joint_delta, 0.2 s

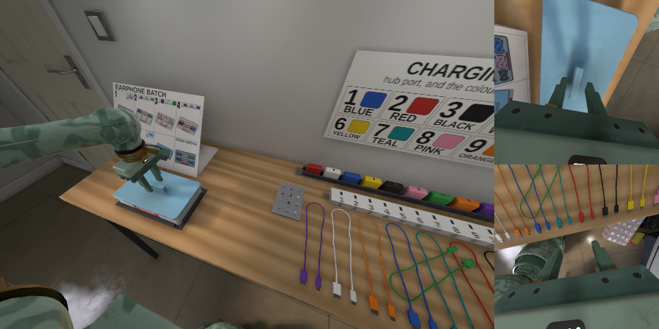R joints 121 108 -94 136 140 -128 74, 304 -439 931, 1 0 -100, 0 -100 0, 56. L joints 89 86 -84 119 116 -100 -26, 409 420 845, 1 0 -100, -100 0 -1, 34. Torso joints 219. Base. Camera 197 28 1255, 67 24 -70, 34 -94 0

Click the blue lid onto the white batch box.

L525541531538565438523500
